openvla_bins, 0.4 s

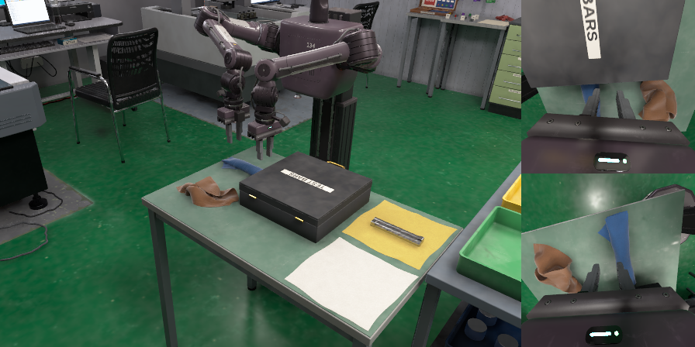R -95 -128 1592, -1 88 48, 77 -30 56, 31. L 13 -65 1483, -1 88 48, -77 30 -56, 30. Base. Camera 797, 1 -88 -48

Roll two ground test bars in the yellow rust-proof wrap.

129 128 128 128 128 128 71 129 128 128 128 128 128 70 116 173 131
